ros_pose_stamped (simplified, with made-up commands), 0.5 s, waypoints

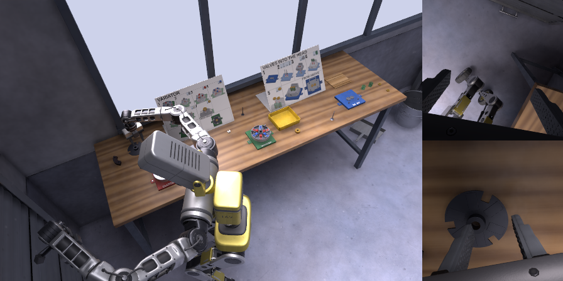R 522 -437 48, 0 0 -100, -75 -66 0, 52. L 471 308 286, 0 0 -100, 61 -80 0, 110. Base. Camera -169 616 1371, 15 -62 -77, -99 -12 -9
right_pose: {position: {x: 0.5215, y: -0.4373, z: 0.0483}, orientation: {x: 0.912, y: -0.410, z: -0.001, w: 0.000}}
right_gripper: {position: 0.0516}
left_pose: {position: {x: 0.4713, y: 0.3078, z: 0.2857}, orientation: {x: -0.948, y: -0.319, z: 0.001, w: 0.000}}
left_gripper: {position: 0.1100}
base: {forward: 0.0000, left: 0.0000, turn_left: 0.000}

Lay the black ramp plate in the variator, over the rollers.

right_pose: {position: {x: 0.5397, y: -0.4156, z: 0.0581}, orientation: {x: 0.912, y: -0.410, z: -0.001, w: 0.000}}
left_pose: {position: {x: 0.4712, y: 0.3077, z: 0.2858}, orientation: {x: -0.948, y: -0.319, z: 0.001, w: 0.000}}
base: {forward: -0.0003, left: -0.0001, turn_left: 0.000}
